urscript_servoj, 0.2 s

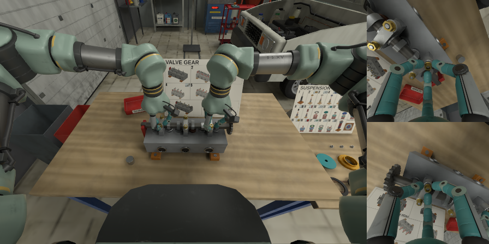R joints 103 30 -100 110 -111 100 143, 453 -110 1019, 0 0 -100, 10 99 0, 21, tips 0 -18 147, 16 9 146, -16 9 147. L joints 109 26 -107 108 -104 91 -140, 457 90 1019, 0 0 -100, -98 19 0, 20, tips 0 18 147, 15 -9 146, -16 -10 146. Torso joints 388. Base. Head 0 48. Camera 106 0 1421, 67 0 -75, 0 -100 0
servoj([1.8051, 0.5247, -1.7400, 1.9218, -1.9437, 1.7539, 2.5037]) # right
rq_move(218) # right
set_thumb([0.000, -0.018, 0.147]) # right
set_index([0.016, 0.009, 0.146]) # right
set_middle([-0.016, 0.009, 0.147]) # right
servoj([1.9019, 0.4544, -1.8757, 1.8879, -1.8083, 1.5885, -2.4409]) # left
rq_move(219) # left
set_thumb([0.000, 0.018, 0.147]) # left
set_index([0.015, -0.009, 0.146]) # left
set_middle([-0.016, -0.010, 0.146]) # left
set_torso([0.388])
set_base([0.000, 0.000, 0.0000])
set_head([-0.0015, 0.8360])

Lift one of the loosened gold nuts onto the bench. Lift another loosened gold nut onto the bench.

servoj([1.7963, 0.5265, -1.7287, 1.9235, -1.9531, 1.7661, 2.6052]) # right
rq_move(235) # right
set_thumb([0.000, -0.012, 0.147]) # right
set_index([0.012, 0.007, 0.146]) # right
set_middle([-0.012, 0.007, 0.147]) # right
servoj([1.9053, 0.4535, -1.8810, 1.8894, -1.8027, 1.5824, -2.5256]) # left
rq_move(233) # left
set_thumb([0.000, 0.013, 0.147]) # left
set_index([0.011, -0.007, 0.146]) # left
set_middle([-0.013, -0.007, 0.146]) # left
set_base([0.000, 0.000, -0.0001])
set_head([-0.0032, 0.8339])
